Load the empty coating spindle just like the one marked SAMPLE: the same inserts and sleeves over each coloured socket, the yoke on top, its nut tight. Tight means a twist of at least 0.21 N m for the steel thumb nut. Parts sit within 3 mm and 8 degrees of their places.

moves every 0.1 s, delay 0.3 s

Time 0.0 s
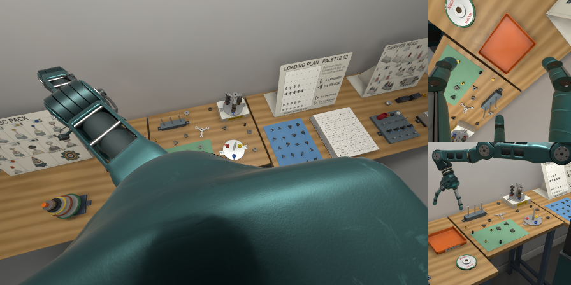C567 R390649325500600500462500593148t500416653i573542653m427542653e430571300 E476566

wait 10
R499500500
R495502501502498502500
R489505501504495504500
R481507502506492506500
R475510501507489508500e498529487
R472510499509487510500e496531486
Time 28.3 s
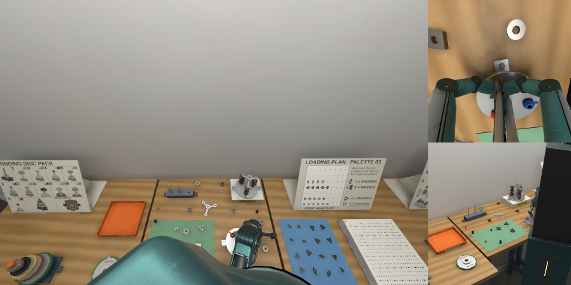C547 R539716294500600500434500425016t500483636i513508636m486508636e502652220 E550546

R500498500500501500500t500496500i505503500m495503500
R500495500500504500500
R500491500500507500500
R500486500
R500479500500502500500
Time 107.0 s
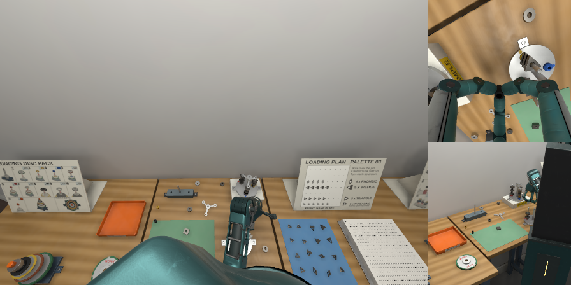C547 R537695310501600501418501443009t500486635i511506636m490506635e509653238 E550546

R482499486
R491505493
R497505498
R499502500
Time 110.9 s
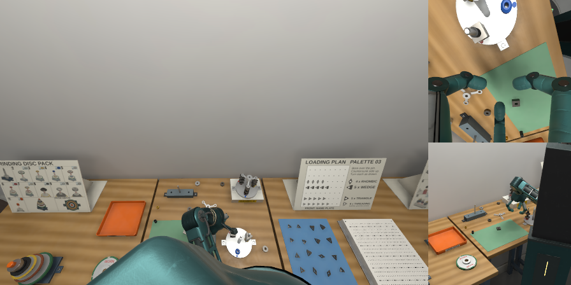C547 R497698302501600500413501451046t500469636i527516636m473516636e508653234 E550546

R460528503499505501500
R469529503500504501500
R482524502500503501500
R493517501500502501500
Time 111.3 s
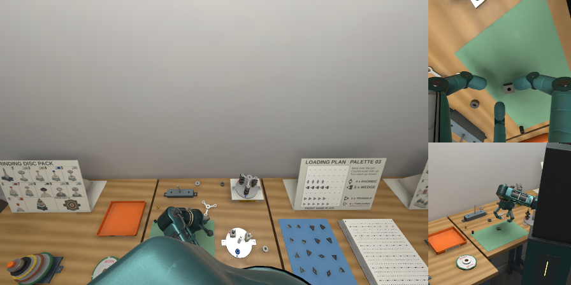C547 R475707304501600500409501458046t500469636i527516636m473516636e500652245 E550546

R499509500
hold
hold
R500506499t500501500i498499500m502499500
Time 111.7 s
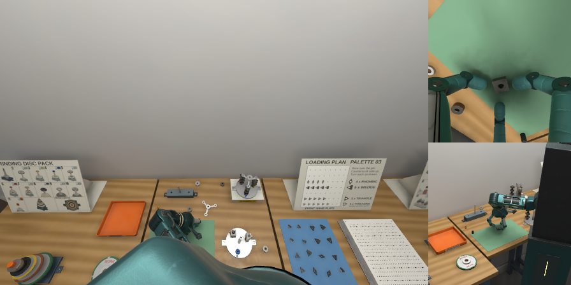C547 R467718305500600500407500463046t500469636i527516636m473516636e494651250 E550546

R500512499t500504500i496498500m504498500
R500509500
R500504500t500505500i496498500m504498500
Rt500504500i496498500m504498500
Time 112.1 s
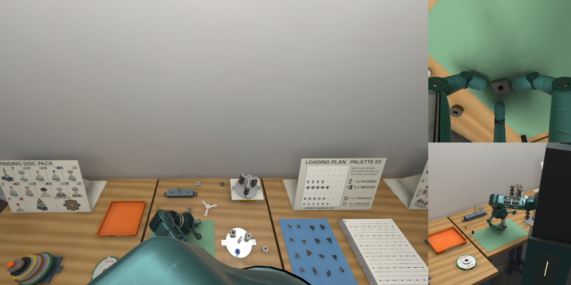C547 R466719305500600500407500463045t500469636i527515636m473515636e494651251 E550546

Rt500503500i496498500m504498500
Rt500503500i496498500m504498500
Rt500503500i496498500m504498500
Rt500503500i496498500m504498500
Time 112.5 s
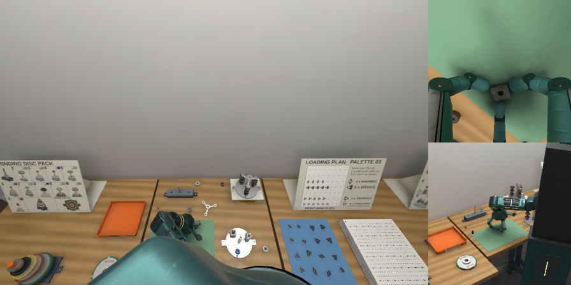C547 R466722305500600500407500463034t500474636i522513636m478513636e494651251 E550546

Rt500499500i499500500m501500500
Rt500501499i497498498m503498498
Rt500504497i493496495m506496495
Rt500506497i492495495m508495495
hold
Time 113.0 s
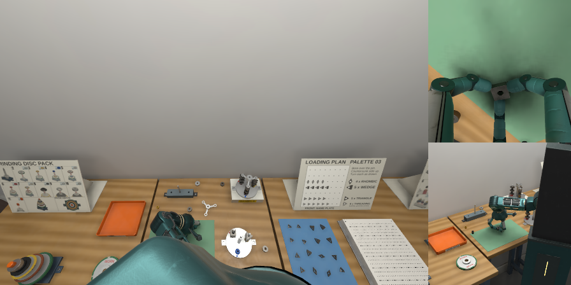C547 R466722305500600500407500463027t500477636i518511636m482511636e494651251 E550546

hold
R501496500
R501492500
R503485500500499500500
R508479500500497500500
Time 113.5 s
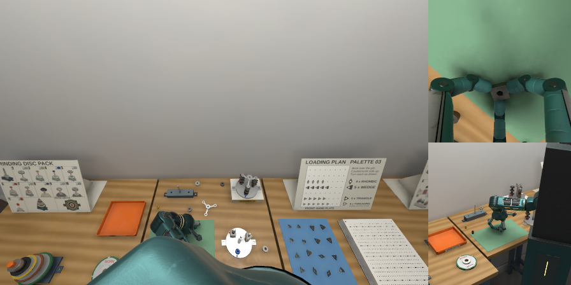C547 R466722305500600500407500463026t500477636i518510636m482510636e494651251 E550546

R519473499500495500500
R530470497500494500500
R537470496500493500500
R541473496500493500500
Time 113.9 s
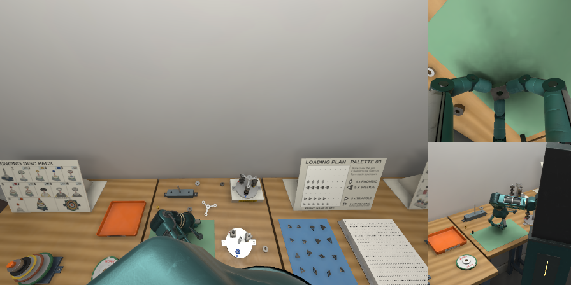C547 R468716305500600500408500461025t500477636i517510636m483510636e496651249 E550546

R544476497500493499500
R545478497500492499500
R545480496500492499500
R546481496500493499500
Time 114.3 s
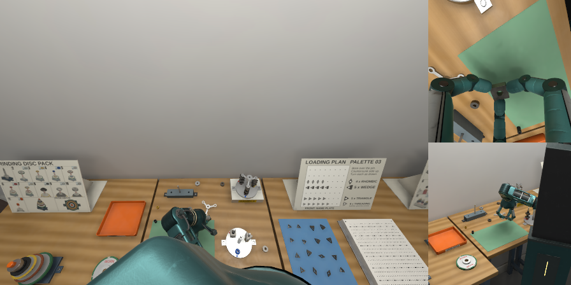C547 R483704303499600500412499452025t500477636i517510636m483510636e504653240 E550546

R546483496500493500500
R546485496501493500500
R541490496501494499500
R533495497500495499500
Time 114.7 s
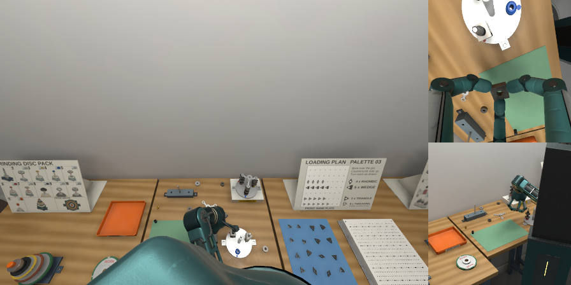C547 R502695301500600500418499442025t500477636i517510636m483510636e510653231 E550546

R521501499500496499500
R511505499
hold
hold
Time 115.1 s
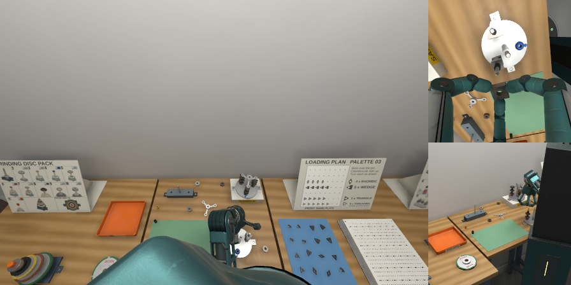C547 R520690299499600500424499435025t500477636i517510636m483510636e508653225 E550546

hold
R500508501499500501500
R500515501497500502500i494495495m506495495
R501515501i494495495m506495495
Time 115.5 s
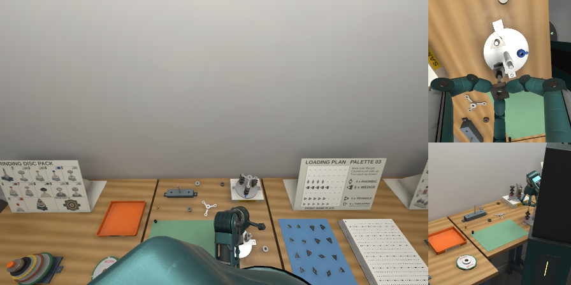C547 R523692299500600500425500434025t500477636i517510636m483510636e508653224 E550546

R500512500i494495495m506495495
R499512499i494495495m506495495
R499512499i494495495m506495495
R500510499i494495495m506495495
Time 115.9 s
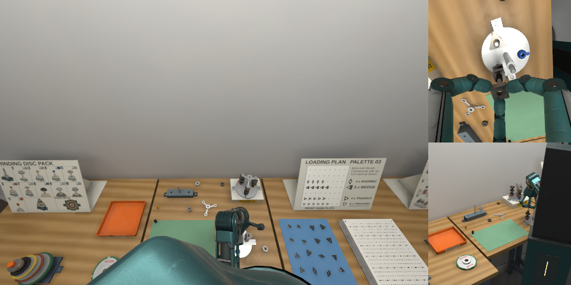C547 R523696299498600497425497434025t500477636i517510636m483510636e508653225 E550546

R500507500i494495495m506495495
R500504500i494495495m506494495
Ri494495495m506494495
Ri494494495m506494495
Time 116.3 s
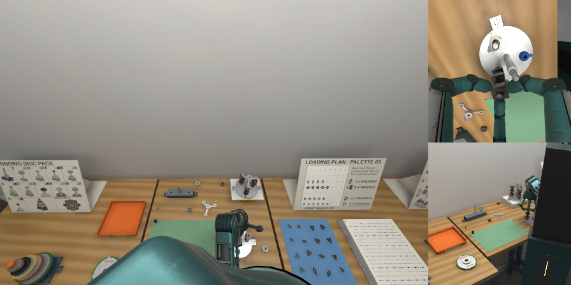C547 R522701299498600497425497434025t500477636i517510636m483510636e508653223 E550546

Ri494494495m506494495
R500500500t500504498i495496497m505496497
Rt500501499i498499499m502498499
R500501500t500499500i501500500m499500500
Rt500499500i501501500m499501500
Rt500498500i502501500m498501500
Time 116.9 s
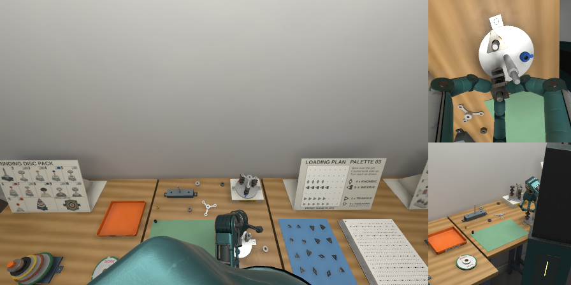C547 R522702299498600498425497434026t500477636i517510636m483510636e508653223 E550546

R500499500t500498500i502501500m498501500
R500497500t500496500i503502500m497502500
R500489500501500499500t500498500i504502500m496502500
R498481502503500498500
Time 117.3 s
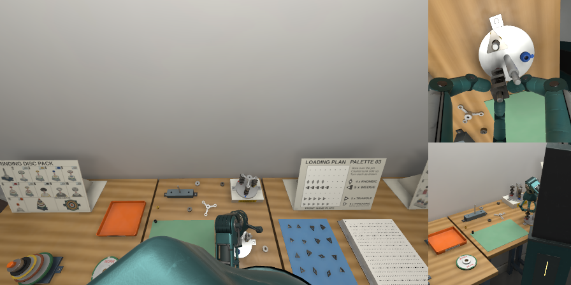C547 R522703299498600498425497434029t500475636i519511636m481511636e508653223 E550546

R487479510
R474481520
R464486528
R459493532499501500500
